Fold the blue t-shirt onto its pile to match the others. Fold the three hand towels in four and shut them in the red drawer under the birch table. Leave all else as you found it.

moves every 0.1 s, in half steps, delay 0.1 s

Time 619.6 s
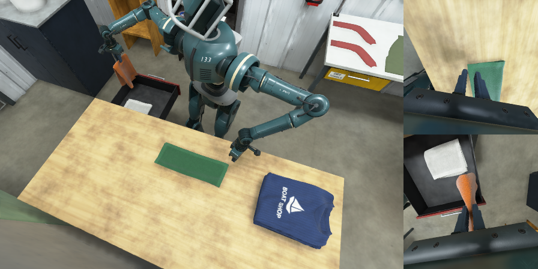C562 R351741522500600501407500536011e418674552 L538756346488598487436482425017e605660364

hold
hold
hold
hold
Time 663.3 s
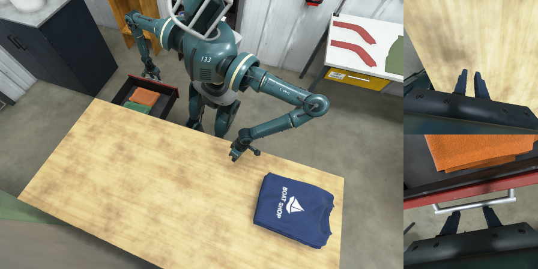C562 R397805537510599506407507536051e396675533 L538756346488598487436482425017e605660364

R483502455491500503500
R485502457493500503500
R485502457493500505500
R483504455491500505500
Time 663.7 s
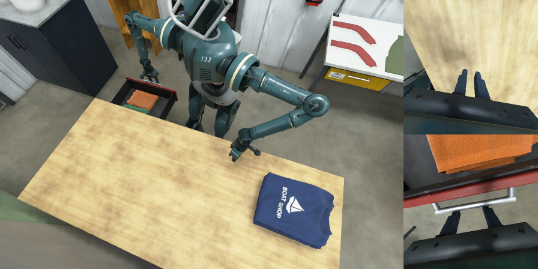C562 R394805529508600502407507536051e395675532 L538756346488598487436482425017e605660364

R483504455491500503500
R483504455491500503500
R483504457493500503500
R483504455493500503500
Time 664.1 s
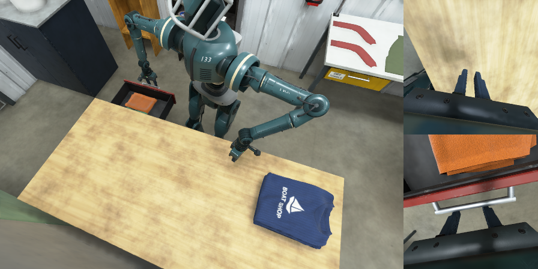C562 R392805522506600497407507536051e395676531 L538756346488598487436482425017e605660364

R483504455491500505500
R485502455491500505500
R485502457491500503500
R485502455491500503500
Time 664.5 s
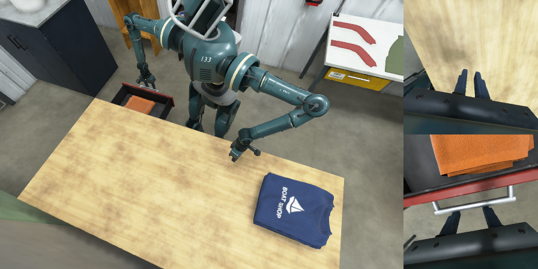C562 R389805514504600493407506535051e394677530 L538756346488598487436482425017e605660364

R483502455493500503500
R483502455493500503500
R483504455491500503500
R484504459491500503500
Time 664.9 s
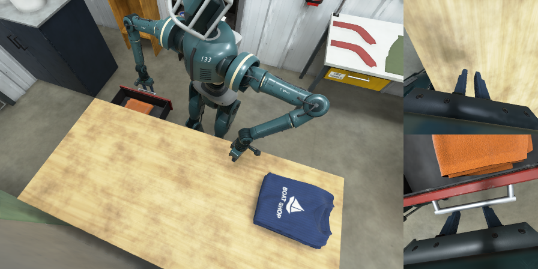C562 R386805507502599489407506535051e393678529 L538756346488598487436482425017e605660364

R485502457493500503500
R483502457493500503500
R483502455491500505500
R485502457
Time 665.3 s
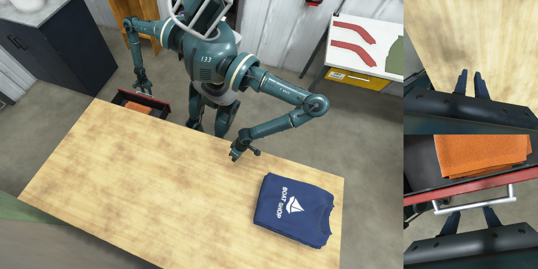C562 R383806499500599485406506535051e392679527 L538756346488598487436482425017e605660364

R485502457493500503500
R483502455491500503500
R483502457491500503500
R483502457493500503500
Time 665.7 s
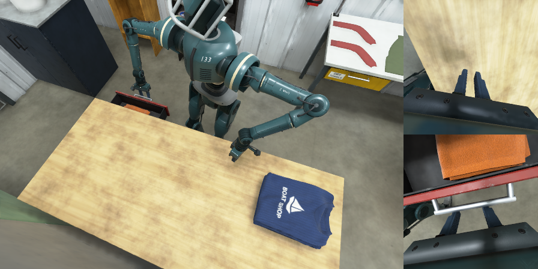C562 R380806492498598480406505535051e392681525 L538756346488598487436482425017e605660364

R483500457493500505500
R483500455491500505500
R485500457491500503500
R485500457493500503500
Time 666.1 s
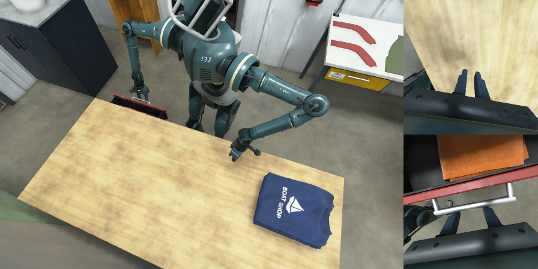C562 R377806485496597476406505535051e391683523 L538756346488598487436482425017e605660364

R483500457493500503500
R483500457491500503500
R483500455491500503500
R483500457493500503500
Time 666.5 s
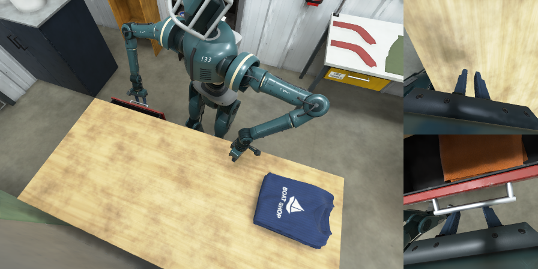C562 R374806477495596472406505534051e390685520 L538756346488598487436482425017e605660364

R485500457493500503500
R486500461493500503500
R487500466493500503500
R490500472493500503500
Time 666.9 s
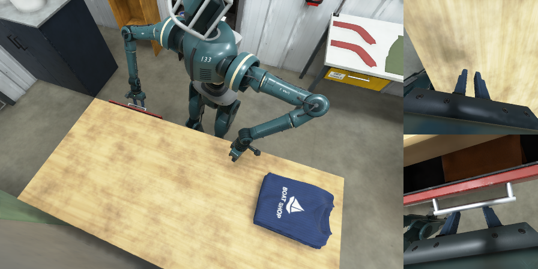C562 R372806470493595469406504534051e389687518 L538756346488598487436482425017e605660364

R492500476
hold
hold
hold
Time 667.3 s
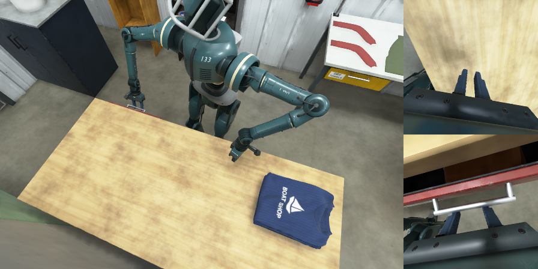C562 R371806467492594467406504534051e389688516 L538756346488598487436482425017e605660364

hold
R498500489
R494500485
R493500481498500502500
R493500483
R495500483
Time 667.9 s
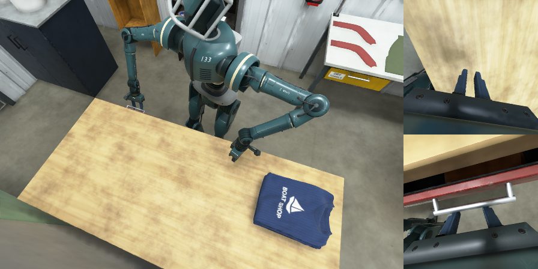C562 R370806465492594467406504534051e389688516 L538756346488598487436482425017e605660364

R493500483
R493500481
R493500481
R495498483498500502500
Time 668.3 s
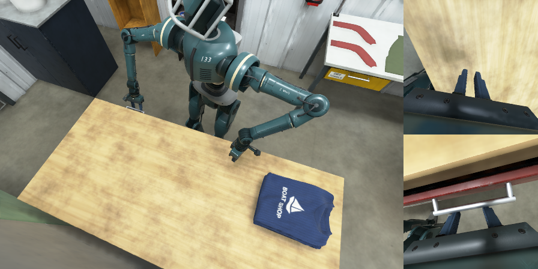C562 R369807463491594467406504534051e388689514 L538756346488598487436482425017e605660364

R495498483
R495498483
R493498481496500499500
R493498483
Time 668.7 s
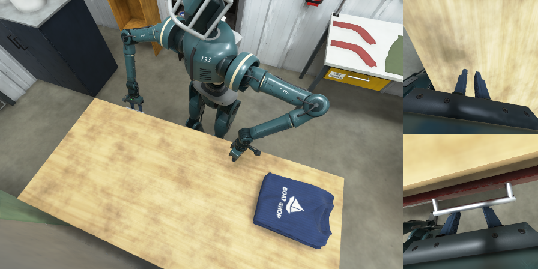C562 R368807461491594467406503535051e388690514 L538756346488598487436482425017e605660364

R494498485
R494498485498500502500
R494498485
R494498485
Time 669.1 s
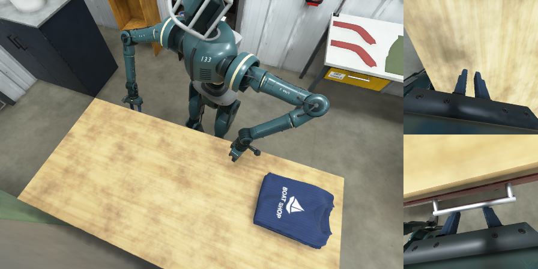C562 R368807459491593465406504534051e388690512 L538756346488598487436482425017e605660364

R496498487
R496498487
R496498487498500502500
R496498489
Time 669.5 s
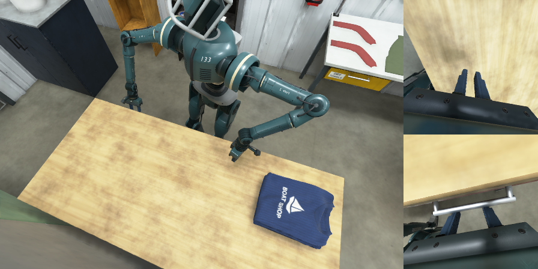C562 R367807457491593465406504534051e388691511 L537756346488598487436482425017e605660364

R497500493
R497500493
R496500489498500500500
R496500487
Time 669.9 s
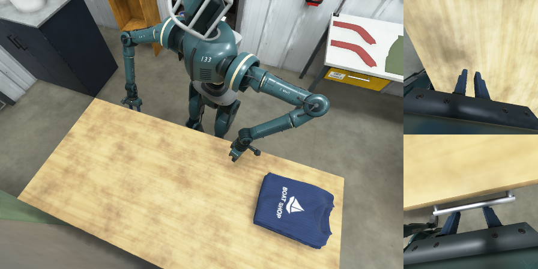C562 R367806456491593465406504534051e388691511 L538756346488598487436482425017e605660364

R494498485
R500500500500500500500
hold
hold
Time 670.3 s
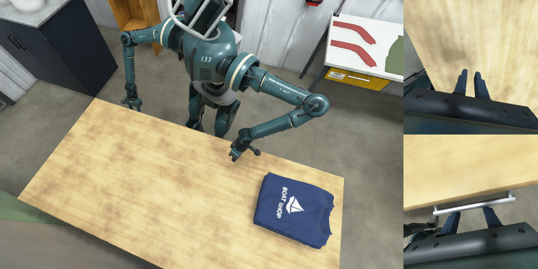C562 R366806456491593465406504534051e387691511 L538756346488598487436482425017e605660364

hold
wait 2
R503498507498500502500 L500500500500500500505
R509498518498500502503 L500500500500500500515
R515496535502500500500
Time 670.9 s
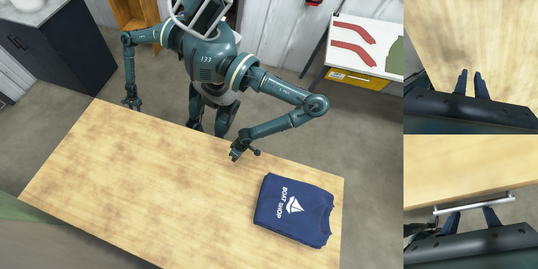C562 R367806457491593464406504534051e388691511 L537756346488598487436482425020e605660364

R517494543504500499509 L500500500500500500517
R519490548504500499500
R520484550507502497520 L500500500500500500519
R523474548509502497500
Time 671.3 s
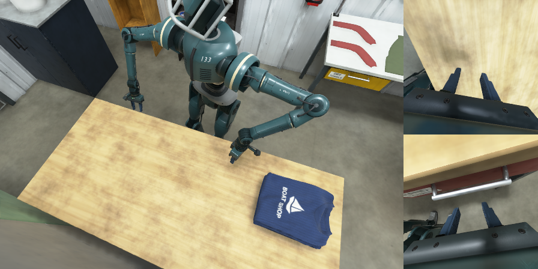C562 R370805465491593466406503534051e389688517 L538756346488598487436482425046e605660364

R521462544511500496526 L500500500500500500519
R522452540511500496500
R521446536511500496518 L500500500500500500518
R521446534511500496500
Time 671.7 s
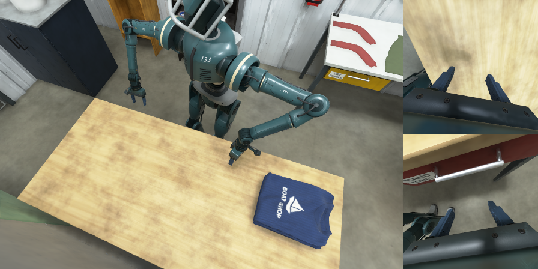C562 R374797475493596473406503535082e392680525 L537756346488598487436482425074e605660364

R519446531511500496507 L500500500500500500512
R520446529511500496500
R518446527512500498506 L500500500500500500507
R516444525514500498500
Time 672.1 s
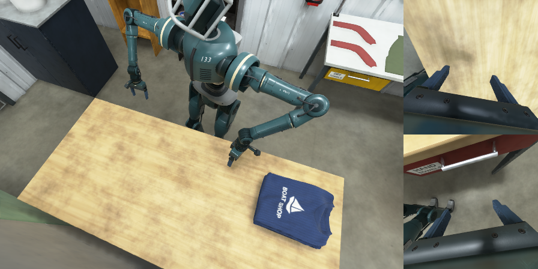C562 R379786482496598480407503535098e396671533 L538756346488598487436482425094e605660364

R517446523512500498505 L500500500500500500506
R515450519511500498500
R514456516511500498500
R509466509508500499500e518488517
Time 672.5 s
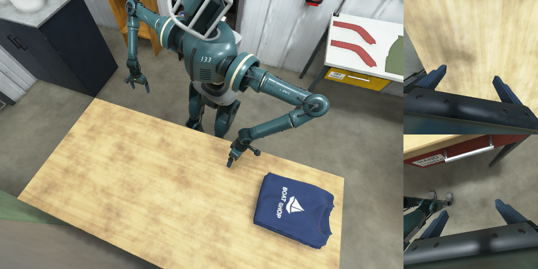C562 R382774487497599489407501536109e401663539 L538756346488598487436482425107e605660364

R505476507506500499500
R503488505
R502496502
hold
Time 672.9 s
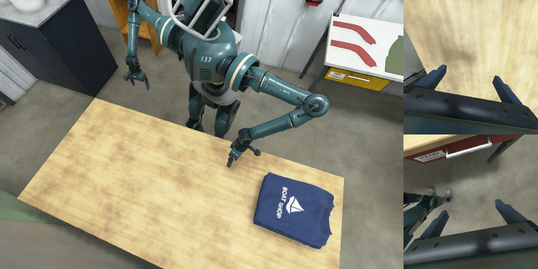C562 R384769488497600494407500535109e404661542 L538756346488598487436482425107e605660364

hold
hold
E506500
E524498
E552496
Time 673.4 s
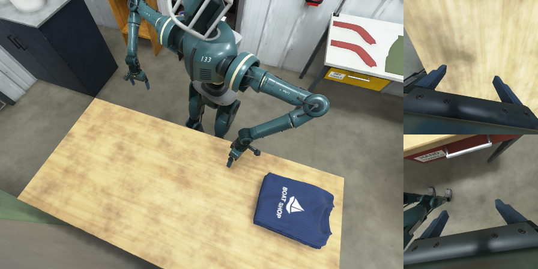C562 R384768488497600494407500536109e404661542 L537756346488598487436482425107e605660364

E583493
E612491
E637490
E654488
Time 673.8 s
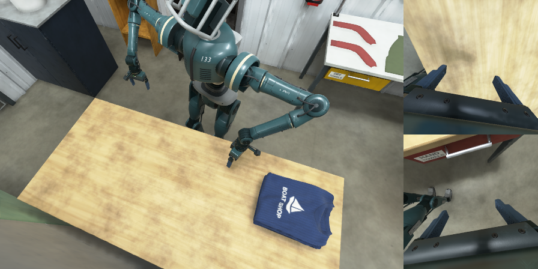C562 R384769488497600494407500536109e404661542 L537756346488598487436482425107e605660364

E664487
E664487
E655488
E638490
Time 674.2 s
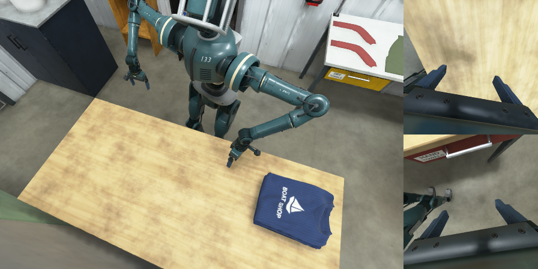C562 R384769488497600494407500535109e404661542 L537756346488598487436482425107e605660364

E614491
E583494
E549496
hold
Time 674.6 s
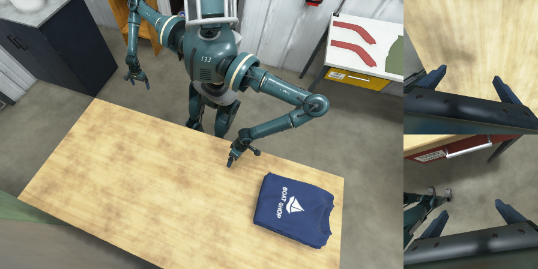C562 R384769488497600494407500535109e404661542 L538756346488598487436482425107e605660364

hold
hold
hold
hold
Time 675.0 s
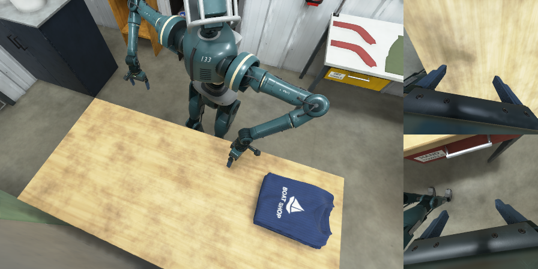C562 R384769488497600494407500535109e404661542 L537756346488598487436482425107e605660364

hold
hold
hold
hold
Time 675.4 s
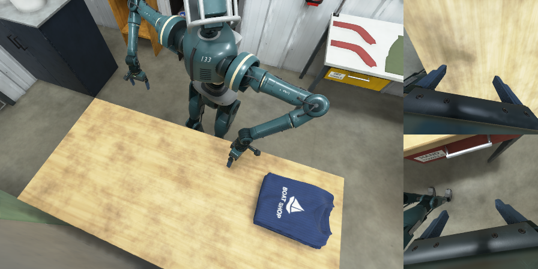C562 R384769488497600494407500535109e404661542 L537756346488598487436482425107e605660364

hold
hold
hold
hold
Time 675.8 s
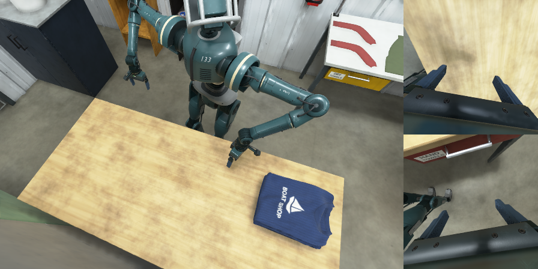C562 R384769488497600494407500535109e404661542 L537756346488598487436482425107e605660364

done
